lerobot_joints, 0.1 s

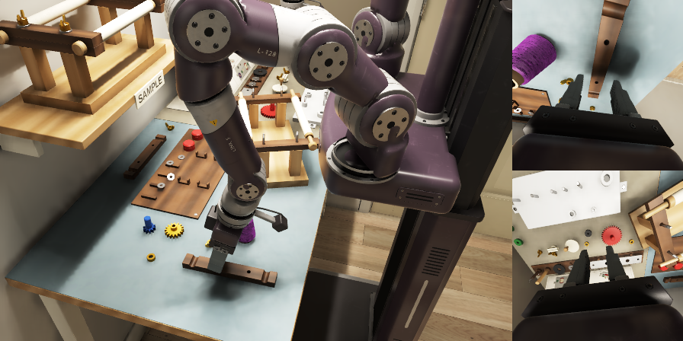R joints 42 -4 53 90 0 41 -41, 312 -415 199, 0 0 -100, 0 100 0, 32. L joints 29 46 13 140 -12 -33 -17, 304 296 46, 25 1 -97, -2 100 1, 51. Torso joints 731. Base. Camera 101 801 700, 19 -76 -63, -97 -26 1
{"right_j1.pos": 41.9, "right_j2.pos": -3.9, "right_j3.pos": 53.1, "right_j4.pos": 89.5, "right_j5.pos": -0.4, "right_j6.pos": 41.1, "right_j7.pos": -41.3, "right_grip.pos": 34, "left_j1.pos": 29.4, "left_j2.pos": 46.0, "left_j3.pos": 13.4, "left_j4.pos": 139.5, "left_j5.pos": -12.3, "left_j6.pos": -32.8, "left_j7.pos": -17.2, "left_grip.pos": 54, "t1.pos": 731.2, "forward.pos": 0.0, "left.pos": 0.0, "turn_left.pos": 0.0}

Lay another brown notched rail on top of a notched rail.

{"right_j1.pos": 41.8, "right_j2.pos": -3.9, "right_j3.pos": 53.2, "right_j4.pos": 89.4, "right_j5.pos": -0.4, "right_j6.pos": 41.2, "right_j7.pos": -41.3, "right_grip.pos": 34, "left_j1.pos": 29.5, "left_j2.pos": 47.9, "left_j3.pos": 14.1, "left_j4.pos": 138.0, "left_j5.pos": -12.0, "left_j6.pos": -33.8, "left_j7.pos": -17.7, "left_grip.pos": 54, "t1.pos": 731.2, "forward.pos": 0.0, "left.pos": 0.0, "turn_left.pos": 0.0}
